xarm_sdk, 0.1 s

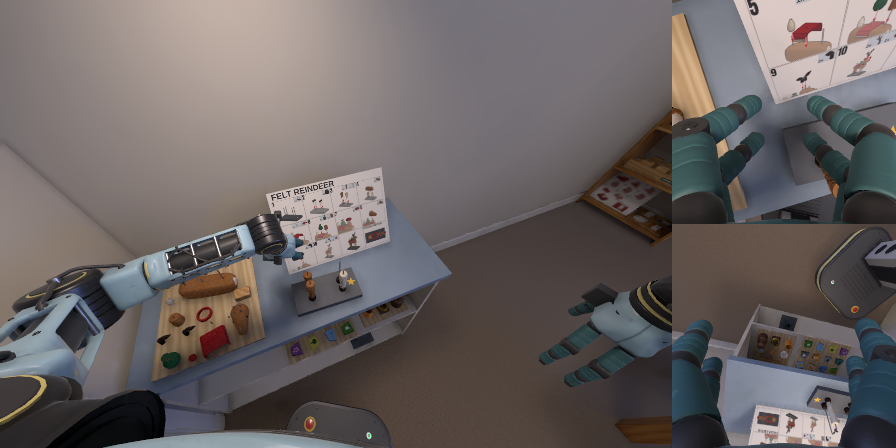R 303 -381 305, 0 1 -100, -71 71 1, 112, tips 19 -66 131, 19 66 131, -19 66 131, -19 -66 131. L 502 219 171, 42 9 -90, 21 -98 0, 36, tips 19 26 131, 19 -26 131, -19 -26 131, -19 26 131. Base. Camera 131 11 727, 67 10 -73, 14 -99 0
right.set_servo_cartesian([302.6, -380.7, 305.3, 179.6, 0.3, -135.0])
right.set_gripper_position(850)
right.move_thumb(18.6, -65.9, 131.1)
right.move_index(18.6, 65.8, 131.2)
right.move_middle(-18.6, 65.8, 131.2)
right.move_ring(-18.6, -65.7, 131.2)
left.set_servo_cartesian([502.4, 218.9, 170.7, -179.8, -25.8, 12.1])
left.set_gripper_position(272)
left.move_thumb(18.6, 26.2, 130.7)
left.move_index(18.6, -25.8, 131.0)
left.move_middle(-18.6, -25.5, 130.8)
left.move_ring(-18.6, 25.7, 131.3)
base.move(0.0, 0.0, 0.0)

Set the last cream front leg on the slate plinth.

right.set_servo_cartesian([302.6, -380.7, 305.3, 179.6, 0.2, -135.0])
right.move_thumb(18.6, -65.8, 131.2)
right.move_index(18.6, 65.7, 131.2)
right.move_middle(-18.6, 65.7, 131.2)
left.set_servo_cartesian([520.0, 288.1, 165.6, -179.9, -27.2, 17.7])
left.set_gripper_position(270)
left.move_index(18.6, -25.9, 131.0)
left.move_middle(-18.6, -25.7, 130.8)
left.move_ring(-18.6, 25.6, 131.3)
